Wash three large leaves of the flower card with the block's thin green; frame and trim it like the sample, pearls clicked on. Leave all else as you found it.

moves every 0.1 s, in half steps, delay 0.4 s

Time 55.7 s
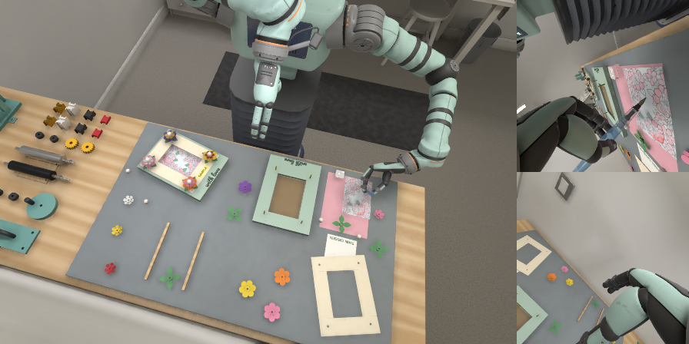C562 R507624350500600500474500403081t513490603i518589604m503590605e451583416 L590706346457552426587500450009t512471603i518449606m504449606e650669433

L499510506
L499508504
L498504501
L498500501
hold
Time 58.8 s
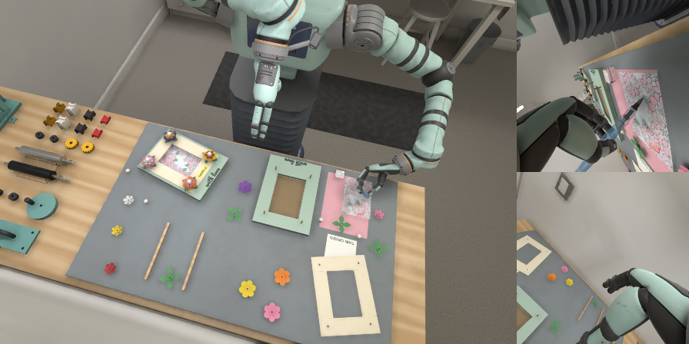C562 R507624350500600500474500403081t513490603i518589604m503590605e451583416 L589709346458552426587500450009t512471603i518449606m504449606e648672434

L505496505
L504498507
L504498507
L505496505
L500496506
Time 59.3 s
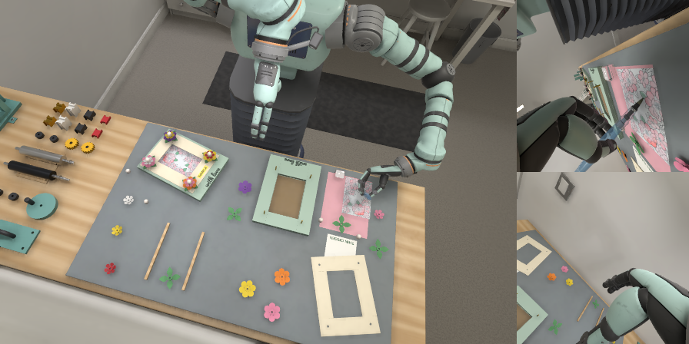C562 R507624349500600500474500403081t513490603i518589604m503590605e451583416 L590709345458552426587500450009t512471603i518449606m504449606e648672433

L496496507
L494496507
L494496507e502494499
L492498506
L491498504
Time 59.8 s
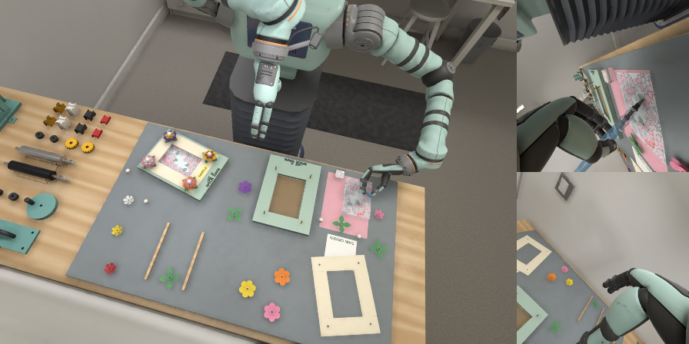C562 R507624350500600500474500403081t513490603i518589604m503590605e451583416 L591709347458552426587500450009t512471603i518449606m504449606e649672435

L491496502
L494496500
L496496499
L500490500
L501484502
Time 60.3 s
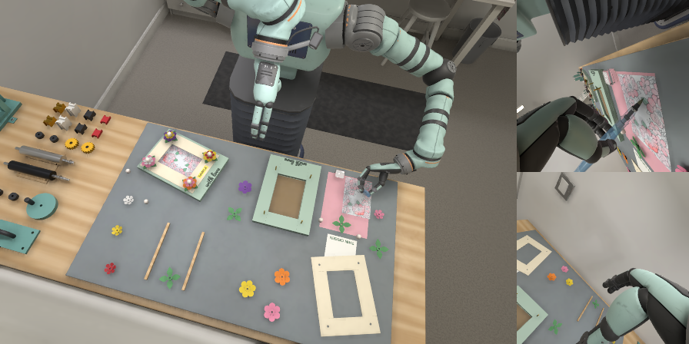C562 R507624350500600500474500403081t513490603i518589604m503590605e451583416 L589709347458552426587500450009t512471603i518449606m504449606e649671434

L504472501
L504464499
L502474500
hold
hold
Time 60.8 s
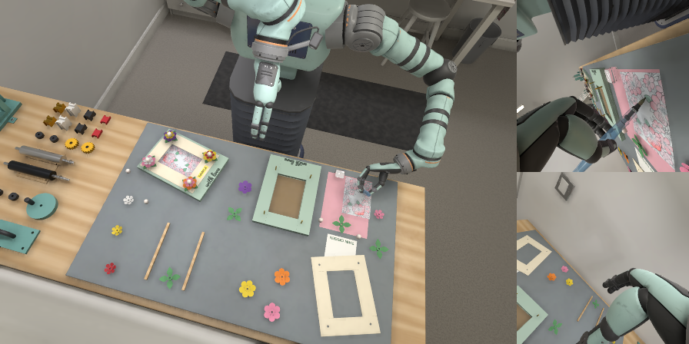C562 R507624349500600500474500403081t513490603i518589604m503590605e451583416 L589707347458552426587500450009t512471603i518449606m504449606e650669434

hold
L500482502
L496468501500498500500
L484464492506492501500
L468464478513482505500e506464468
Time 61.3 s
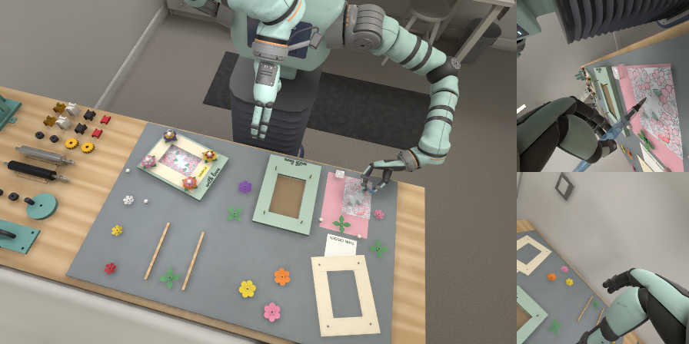C562 R507624349500600500474500403081t513490603i518589604m503590605e451583416 L590703346458552426587500450009t512471603i518449606m504449606e650668434

L444478459521468507500
L423492444529458509500
L423498444530456512500
L431498448526458511500
L441496456522462510500e466438411
